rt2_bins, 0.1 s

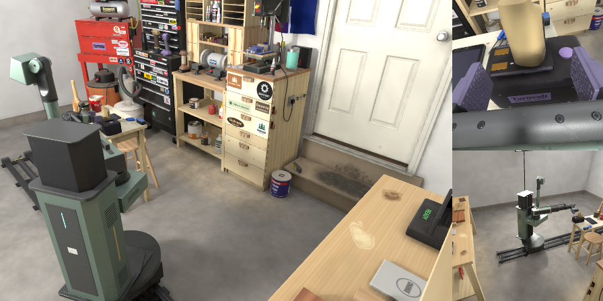R 550 453 825, 85 -51 -15, -52 -86 1, 94. Base. Camera -1017 -865 1597, 85 23 -47, 27 -96 3

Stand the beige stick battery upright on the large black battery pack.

0 111 138 128 128 128 128 0 128 128 128
